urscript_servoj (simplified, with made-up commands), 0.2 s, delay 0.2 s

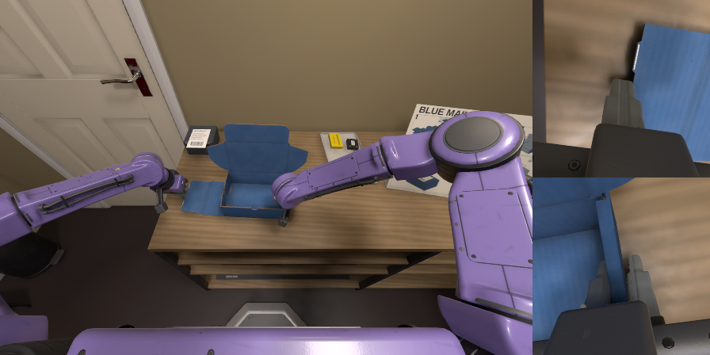R joints 111 17 46 109 -101 -66 125, 520 -77 23, 52 -9 -85, -6 -100 6, 16. L joints 93 67 69 107 -83 -67 59, 521 299 19, 26 -9 -96, -6 -99 8, 0. Torso joints 674. Base. Head 0 52. Camera 122 1 623, 62 0 -79, 0 -100 0
right: servoj([1.9383, 0.2921, 0.8098, 1.9040, -1.7577, -1.1535, 2.1885])
right: rq_move(212)
left: servoj([1.6172, 1.1661, 1.2029, 1.8657, -1.4417, -1.1751, 1.0277])
left: rq_move(255)
set_torso([0.674])
set_base([0.000, 0.000, 0.0000])
set_head([-0.0010, 0.9069])

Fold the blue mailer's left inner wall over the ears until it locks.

right: servoj([1.9155, 0.2791, 0.7933, 1.8921, -1.8058, -1.1560, 2.2259])
right: rq_move(215)
left: servoj([1.6508, 1.2418, 1.2243, 1.9126, -1.3690, -1.0959, 1.1494])
left: rq_move(254)
set_torso([0.673])
set_base([0.000, 0.000, 0.0002])
